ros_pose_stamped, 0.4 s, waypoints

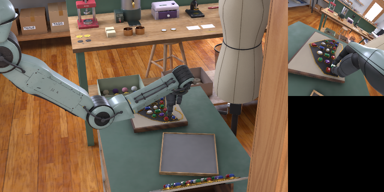R 708 119 68, -11 6 -99, 42 91 1, 0, tips 19 42 149, 21 70 150, 8 53 84, -13 49 75. Camera 53 -1232 993, 32 81 -49, 92 -39 -3
pose: {position: {x: 0.7078, y: 0.1188, z: 0.0682}, orientation: {x: -0.212, y: -0.975, z: -0.017, w: 0.058}}
gripper: {position: 0.0000}
thumb: {thumb_x: 0.0192, thumb_y: 0.0422, thumb_z: 0.1485}
index: {index_x: 0.0214, index_y: 0.0698, index_z: 0.1503}
middle: {middle_x: 0.0078, middle_y: 0.0527, middle_z: 0.0845}
ring: {ring_x: -0.0133, ring_y: 0.0487, ring_z: 0.0755}

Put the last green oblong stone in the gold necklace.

pose: {position: {x: 0.7002, y: 0.2223, z: 0.0682}, orientation: {x: -0.149, y: -0.987, z: -0.015, w: 0.059}}
gripper: {position: 0.0007}
thumb: {thumb_x: 0.0194, thumb_y: 0.0449, thumb_z: 0.1479}
index: {index_x: 0.0213, index_y: 0.0676, index_z: 0.1491}
middle: {middle_x: 0.0077, middle_y: 0.0525, middle_z: 0.0849}
ring: {ring_x: -0.0133, ring_y: 0.0487, ring_z: 0.0754}
